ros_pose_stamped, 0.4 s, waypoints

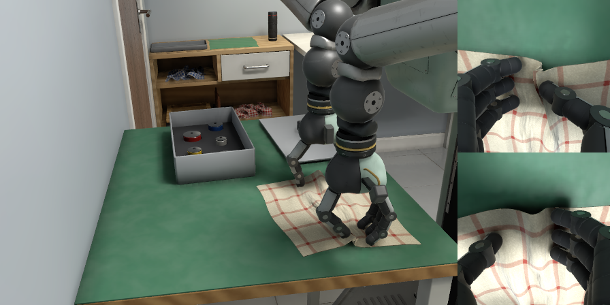R 333 107 17, -2 0 -100, -100 4 2, 52, tips 0 -43 144, 23 26 146, 0 27 146, -23 25 145. L 336 296 15, -5 0 -100, 100 -4 -5, 25, tips 0 15 139, 23 -21 144, 0 -28 144, -23 -22 144. Base. Camera 592 906 449, -8 -91 -41, -99 11 -4
right_pose: {position: {x: 0.3331, y: 0.1069, z: 0.0171}, orientation: {x: 0.692, y: -0.722, z: -0.008, w: 0.009}}
right_gripper: {position: 0.0520}
right_thumb: {thumb_x: 0.0000, thumb_y: -0.0431, thumb_z: 0.1440}
right_index: {index_x: 0.0230, index_y: 0.0261, index_z: 0.1459}
right_middle: {middle_x: 0.0000, middle_y: 0.0265, middle_z: 0.1456}
right_ring: {ring_x: -0.0230, ring_y: 0.0247, ring_z: 0.1454}
left_pose: {position: {x: 0.3356, y: 0.2963, z: 0.0145}, orientation: {x: -0.722, y: -0.691, z: 0.015, w: 0.018}}
left_gripper: {position: 0.0252}
left_thumb: {thumb_x: 0.0000, thumb_y: 0.0146, thumb_z: 0.1390}
left_index: {index_x: 0.0230, index_y: -0.0209, index_z: 0.1437}
left_middle: {middle_x: 0.0000, middle_y: -0.0282, middle_z: 0.1444}
left_ring: {ring_x: -0.0230, ring_y: -0.0220, ring_z: 0.1439}
base: {forward: 0.0000, left: 0.0000, turn_left: 0.000}

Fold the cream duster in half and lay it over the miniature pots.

right_pose: {position: {x: 0.3313, y: 0.1069, z: 0.0089}, orientation: {x: 0.694, y: -0.719, z: -0.016, w: 0.016}}
right_gripper: {position: 0.0072}
right_thumb: {thumb_x: 0.0000, thumb_y: -0.0118, thumb_z: 0.1381}
right_index: {index_x: 0.0230, index_y: 0.0066, index_z: 0.1422}
right_middle: {middle_x: 0.0000, middle_y: 0.0119, middle_z: 0.1429}
right_ring: {ring_x: -0.0230, ring_y: 0.0094, ring_z: 0.1429}
left_pose: {position: {x: 0.3386, y: 0.2969, z: 0.0084}, orientation: {x: -0.722, y: -0.692, z: 0.014, w: 0.015}}
left_gripper: {position: 0.0000}
left_thumb: {thumb_x: 0.0000, thumb_y: 0.0031, thumb_z: 0.1366}
left_index: {index_x: 0.0230, index_y: -0.0105, index_z: 0.1423}
left_middle: {middle_x: 0.0000, middle_y: -0.0101, middle_z: 0.1423}
left_ring: {ring_x: -0.0230, ring_y: -0.0097, ring_z: 0.1429}
base: {forward: 0.0000, left: 0.0001, turn_left: 0.000}
